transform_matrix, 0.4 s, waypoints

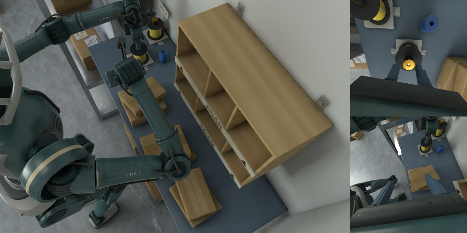R 381 -92 313, 20 54 -82, 94 -34 0, 82. L 612 114 116, 0 -1 -100, -48 -88 0, 38. Base. Camera 116 -558 1053, 34 29 -90, 69 -72 2
right matrix: 0.281 0.940 0.195 0.381 0.771 -0.342 0.537 -0.092 0.571 0.000 -0.821 0.313; gripper: 0.082
left matrix: 0.876 -0.483 0.002 0.612 -0.483 -0.876 -0.006 0.114 0.005 0.005 -1.000 0.116; gripper: 0.038
base: 0.000 0.000 0.000

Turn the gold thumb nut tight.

left matrix: 0.923 0.384 -0.006 0.612 0.384 -0.923 -0.005 0.113 -0.007 0.002 -1.000 0.115
